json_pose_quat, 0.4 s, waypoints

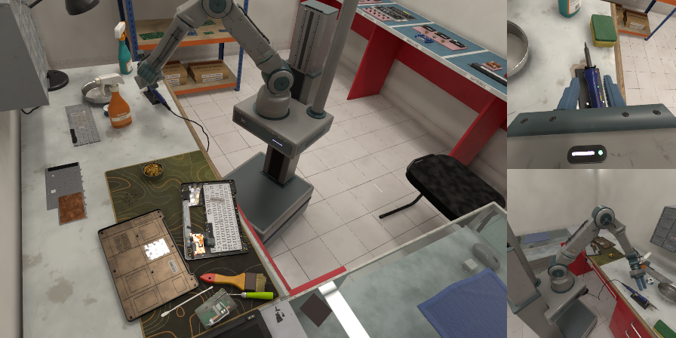R 363 -445 858, -41 -66 -63, -91 31 27, 38. Base. Camera 1057 639 1615, -59 -40 -71, -65 75 12
{"arm": {"position": [0.363, -0.445, 0.858], "rotation": [0.404, 0.571, -0.701, 0.140], "gripper": 0.038}, "base": [0.000, 0.000, 0.000]}

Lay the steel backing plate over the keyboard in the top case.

{"arm": {"position": [0.353, -0.421, 0.879], "rotation": [0.409, 0.557, -0.710, 0.135]}}
